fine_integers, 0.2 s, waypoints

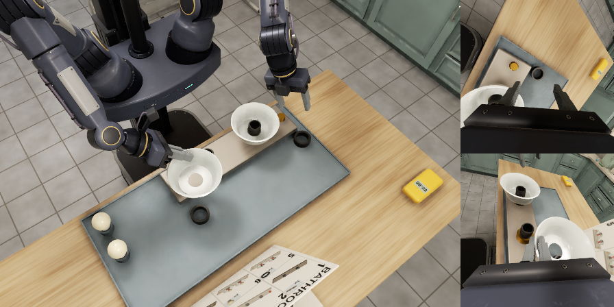R 476 -128 143, 36 70 -61, 92 -15 37, 7. L 519 209 154, 31 18 -93, 83 43 36, 68. Base. Camera 948 -348 1006, -41 31 -86, 59 80 1
47574,-12847,14324,-18296,-18536,-12148,707,51949,20944,15402,15110,25071,4828,6841,0,0,0

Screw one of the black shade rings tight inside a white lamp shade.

44147,-9071,15324,-17229,-19090,-11995,34,55340,22168,12402,10204,28539,1835,6841,-5,3,-1
